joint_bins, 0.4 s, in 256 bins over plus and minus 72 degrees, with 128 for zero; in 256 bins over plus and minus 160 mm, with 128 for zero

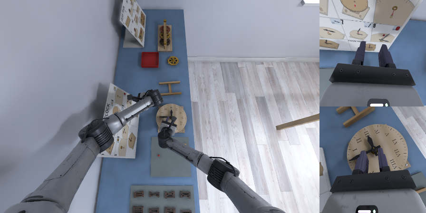R joints 16 8 -67 64 -43 -64 -76, 458 -70 101, 79 -25 -56, -31 -95 0, 27. L joints 42 6 -71 56 10 -105 -48, 531 149 212, 9 71 -69, 99 -12 0, 36. Torso joints 701. Base. Head 0 69. Camera 216 0 984, 36 0 -93, 0 -100 0

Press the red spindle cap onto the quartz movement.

116 137 114 147 117 132 124 73 128 128 128 128 128 128 128 97 128 128 128 128 128 128
